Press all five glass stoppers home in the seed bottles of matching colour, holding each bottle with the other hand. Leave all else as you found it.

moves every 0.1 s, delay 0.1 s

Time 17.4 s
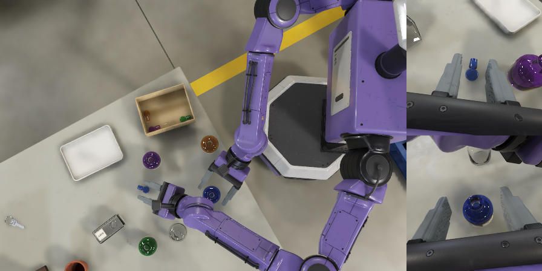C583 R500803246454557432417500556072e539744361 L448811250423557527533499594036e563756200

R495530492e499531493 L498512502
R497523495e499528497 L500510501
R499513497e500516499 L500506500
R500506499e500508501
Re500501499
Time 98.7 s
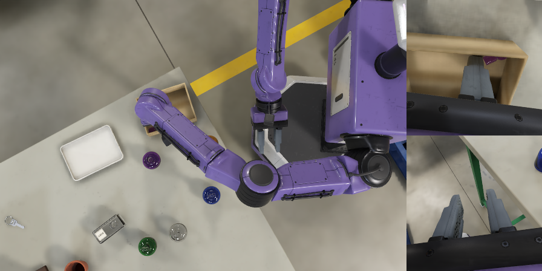C583 R541793278509558419401500489036e543721396 L460814303499600498402498482008e526743255

L496495498493537502500
L495497499493536501507
L495497498492536500500
L495498498492534500500
L496498499494523500500
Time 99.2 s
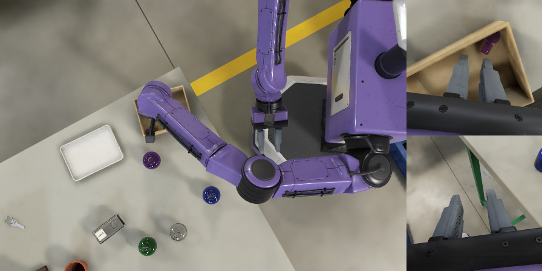C583 R541793278509558419401500489036e543721396 L458812302492599488410498545020e526740258

L498499500497511500500
hold
hold
hold
L497501497500502500500
L494503495500503500500
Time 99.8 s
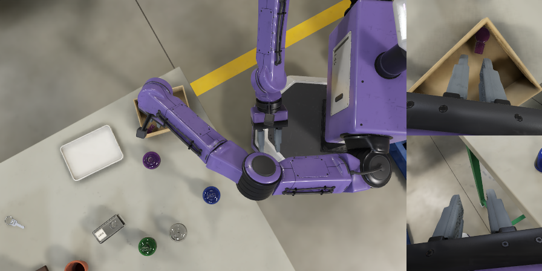C583 R541793278509558419401500489036e543721396 L457812302490598486418500558020e526739259

L493506493500504500500
L495508495500503500500
L497510497
L499511499
L500509500
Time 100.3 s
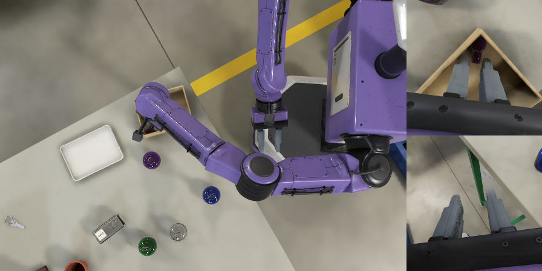C583 R541793278509558419401500489036e543721396 L455815300490598486421500561020e526742259

hold
hold
L500500500500500500480
hold
hold
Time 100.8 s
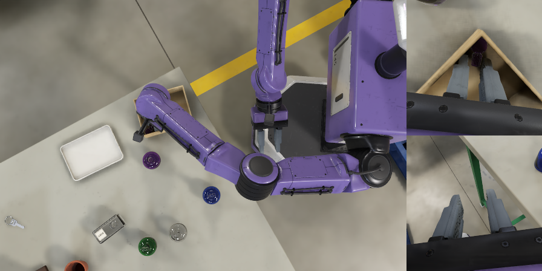C583 R541793278509558419401500489036e543721396 L455816300490598486421500561012e526742258

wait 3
L500491500
L501481501500501500500
L504466501500502500500
L509459499500505499500
L518460489501516497500
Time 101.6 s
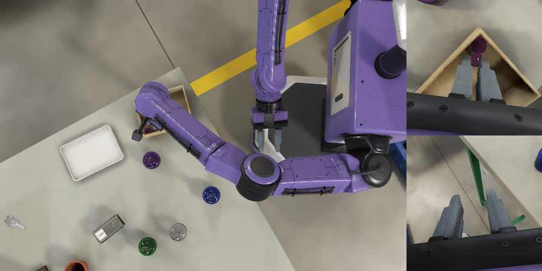C583 R541793278509558419401500489036e543721396 L455811300489598486422500562012e526739258

L529469477501528495500
L536478466501536494500
L540484462501539494500e528481445
L541489461501540495500
L542494462502541495500
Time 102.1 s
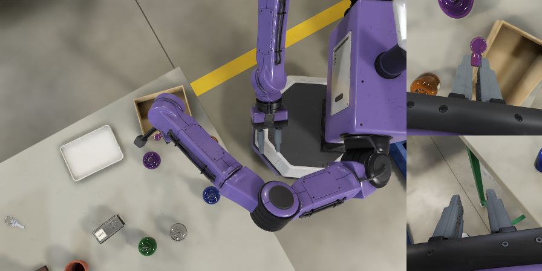C583 R541793278509558419401500489036e543721396 L468797290490599492454503589012e535728239

L542497462502541495500
L543500461502541496500
L543501460502541497500
L543501460502541498500
L543500460502541499500
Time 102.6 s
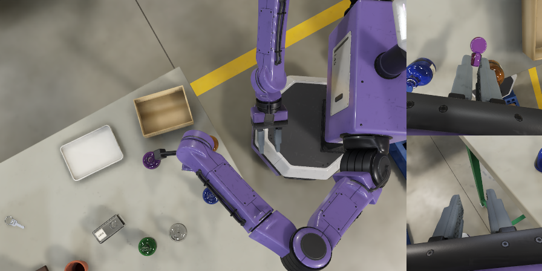C583 R541793278509558419401500489036e543721397 L487795272492600501517500599012e552729215

L542501461502541499500
L542504461502540500500
L541509462502540500500
L539516464503541501500
L537523467503541502500
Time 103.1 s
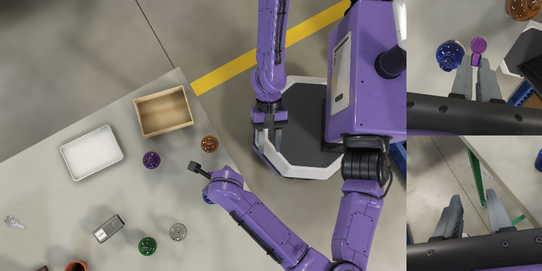C583 R541793279509558419401500489036e543721397 L506796254494599509573498569012e575743197

L535529470503540502500
L531533473503536502500e541566501
L523536480502526502500e534544505
L514536487500516501500
L507530494
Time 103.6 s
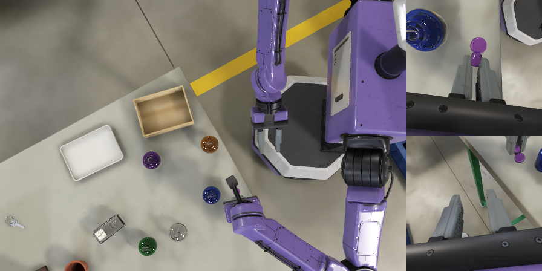C583 R541793278509558419401500489036e543721396 L521809241497598518598500517012e595774194

L502520497499503500500
L501510499
L500504500
hold
hold
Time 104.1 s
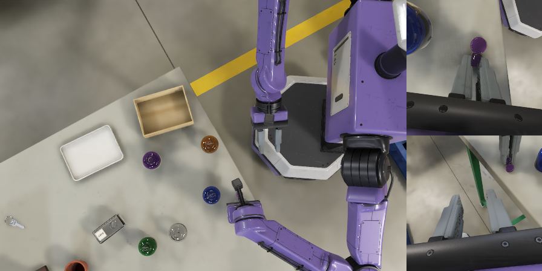C583 R541793278509558419401500489036e543721396 L523817240498599517599500510012e598777195

hold
L500500500500500500510
L500500500500500500506
hold
hold
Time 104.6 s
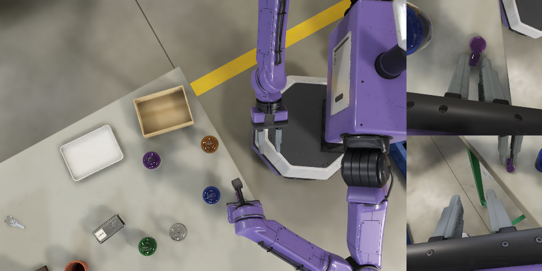C583 R542793278509558419401500489036e543721396 L522818240498599517599500510018e598777195

R495504492 L500495500500500500506
R485511478e488518481 L500488500
R477517464 L498479501502500500500
R473520458 L493470503504501499500
R472520457 L486461507507502499500
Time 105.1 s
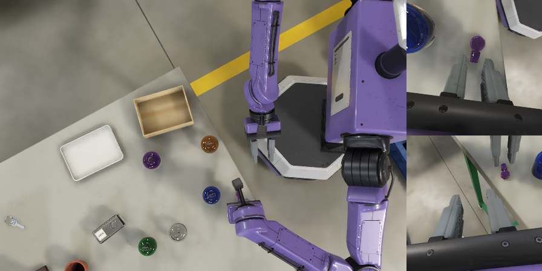C583 R535798268509558419401500489036e538729387 L522811240498598519599500510024e596775194

R473520458 L479453511510502499500
R473520458 L473452514513503500500
R473520458 L468454516515503500500
R478516465 L463462518515503500511
R487509480 L458470520515503500500e470447508
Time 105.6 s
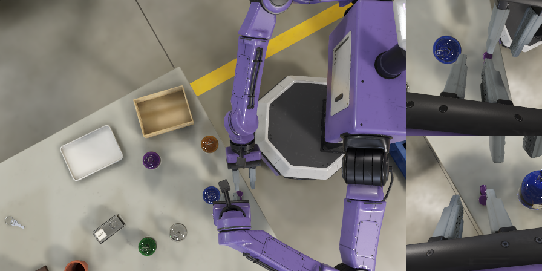C583 R523807248509558419401500489036e536744369 L509790246501593537600497505035e584756193

L453480522515503500511e465452514
L449489525516503500500
L445495525516503501512
R500500500 L443498525515502501500
L444501524515502501512
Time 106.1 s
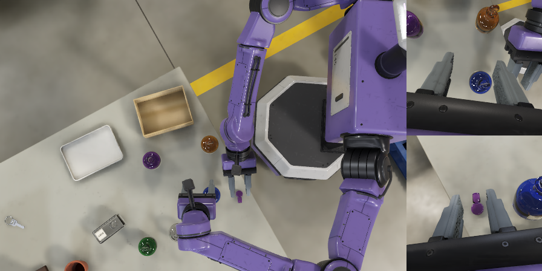C583 R522808247509558419401500489036e536746367 L488784255503583556600496500058e569740200

L445503524515502501500
L448510523516502502500
L451519522515502502500
L455529520515502502500
L457536518515501501500
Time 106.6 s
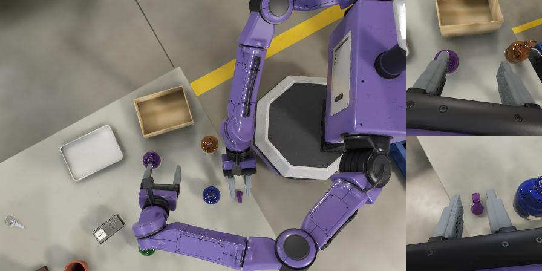C583 R522808247509558419401500489036e536745367 L464788266506568573600498495070e546740215

L467533514513501501500
L481522508
hold
R501499500 L500502499500499501500
hold
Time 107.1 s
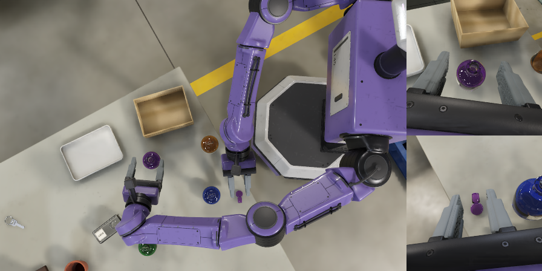C583 R522808247509558419401500489036e536745367 L453798271506557582600499493070e533753230

hold
L499501500
hold
hold
R501505497500501500500 L501510504
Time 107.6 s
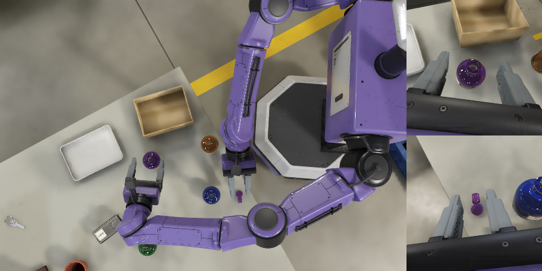C583 R521808247509558419401500489036e536746367 L453798270506557582600500493070e533752229

R501511495500502500500 L502521508
R501514494500503500500 L502531511
R500514496 L501534511
R500512497500502500500 L501531510
R500510499 L501525508
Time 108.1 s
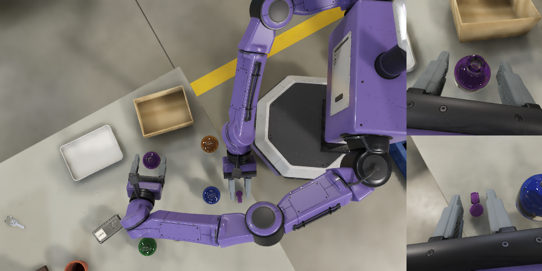C583 R522813245506558419400500492036e537747365 L454809274506557582600500493070e533757230

R500506500 L501514505
hold
hold
hold
R500500500500500500464 L500500500500500500460
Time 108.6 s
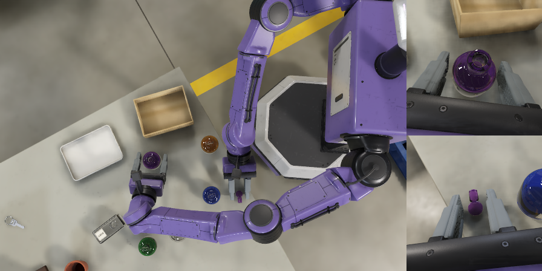C583 R522815245506558418400500493036e537749364 L454814276506558582600500493070e532760231

L500500500500500500460
L500500500500500500460
L500500500500500500490
L500500500500500500490
L500500500500500500490
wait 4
R499486501500499501500
R498473502500498504500
R492464504501494513500e503474506
